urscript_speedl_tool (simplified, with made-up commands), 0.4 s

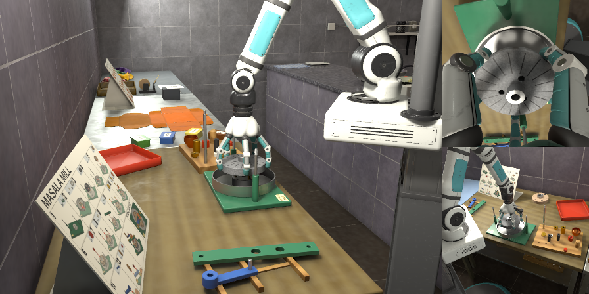R 63 430 1214, 1 100 0, 65 -1 -76, 133, tips 0 -75 147, 72 -23 147, 44 61 147, -44 60 147, -70 -23 147. Base. Camera 1375, 0 30 95, 100 1 0

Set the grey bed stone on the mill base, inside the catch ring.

speedl(in_tool([0.005, 0.002, 0.016, 0.02, 0.00, -0.04]), a=5)
rq_move(65)
set_thumb([0.000, 0.000, 0.000])
set_index([0.000, 0.000, 0.000])
set_middle([0.000, 0.000, 0.000])
set_ring([0.000, 0.000, 0.000])
set_little([0.000, 0.000, 0.000])
set_base([0.000, 0.000, 0.000])
